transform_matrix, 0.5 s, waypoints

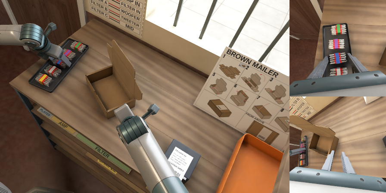R 587 48 122, 30 51 -81, 6 -85 -52, 30. L 525 523 29, 32 20 -92, 54 -84 0, 81. Base. Camera 334 -271 888, 40 39 -83, 79 -60 10
right matrix: 0.952 0.064 0.299 0.587 -0.103 -0.853 0.512 0.048 0.287 -0.518 -0.806 0.122; gripper: 0.030
left matrix: 0.780 0.536 0.322 0.525 0.496 -0.844 0.203 0.523 0.381 0.001 -0.925 0.029; gripper: 0.081
base: 0.000 0.000 0.000

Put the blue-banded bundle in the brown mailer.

right matrix: 0.951 0.068 0.301 0.587 -0.101 -0.853 0.512 0.048 0.292 -0.517 -0.804 0.122
left matrix: 0.783 0.534 0.320 0.525 0.494 -0.846 0.201 0.523 0.378 0.000 -0.926 0.024; gripper: 0.057
